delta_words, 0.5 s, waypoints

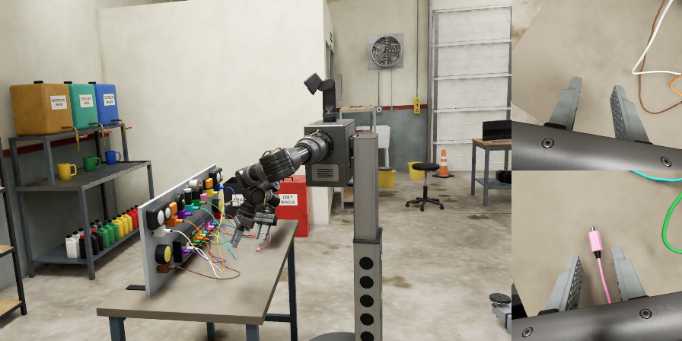R -11 722 2163, -30 80 -52, -87 0 50, 33. L -115 581 1686, -42 91 -9, -20 0 98, 33. Base. Camera 1584, -1 17 98, 100 5 0

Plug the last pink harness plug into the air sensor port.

R left 13 down 44 near 28 ccw 1 close 7 L right 0 B500500500
